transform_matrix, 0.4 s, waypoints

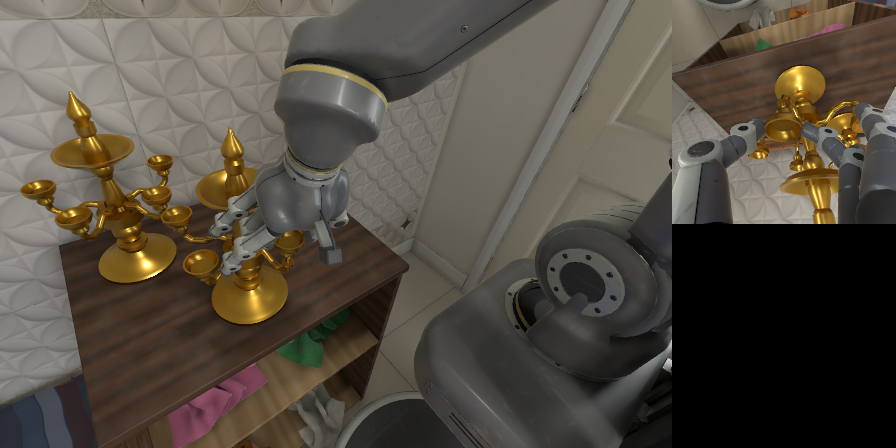R 384 211 233, 39 -7 -92, 26 97 4, 43, tips 0 -35 175, 30 95 176, 0 31 177, -30 101 174. Base. Camera 57 399 571, 59 -50 -63, -59 -80 8
matrix: -0.882 0.258 0.395 0.384 0.253 0.965 -0.067 0.211 -0.398 0.041 -0.916 0.233; gripper: 0.043; thumb: 0.000 -0.035 0.175; index: 0.030 0.095 0.176; middle: 0.000 0.031 0.177; ring: -0.030 0.101 0.174
base: 0.000 0.000 0.000

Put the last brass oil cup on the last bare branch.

matrix: -0.881 0.259 0.395 0.384 0.253 0.965 -0.069 0.211 -0.399 0.040 -0.916 0.223; gripper: 0.028; thumb: 0.000 -0.020 0.172; index: 0.030 0.094 0.176; middle: 0.000 0.010 0.171
